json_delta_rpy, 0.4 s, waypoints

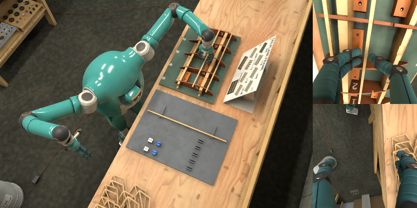R 225 -455 237, 4 3 -100, 98 18 5, 126, tips 0 -75 146, 12 74 147, -12 74 147. L 317 507 111, 2 2 -100, -93 -36 -2, 14, tips 0 16 145, 12 -15 147, -12 -15 147. Base. Camera 911 -470 1681, -35 30 -89, 73 68 -6

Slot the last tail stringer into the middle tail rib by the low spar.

{"right": {"position": {"x": 0.4, "y": -0.2, "z": -0.2}}, "left": {"position": {"x": 62.2, "y": -114.6, "z": 7.5}, "rotation": {"roll": -0.3, "pitch": 0.1, "yaw": 24.4}, "thumb": {"thumb_x": 0.0, "thumb_y": -0.6, "thumb_z": 0.0}, "index": {"index_x": 0.0, "index_y": -0.1, "index_z": 0.0}, "middle": {"middle_x": 0.0, "middle_y": 0.3, "middle_z": -0.1}}, "base": {"forward": 0.0, "left": -0.2, "turn_left": 0.0}}
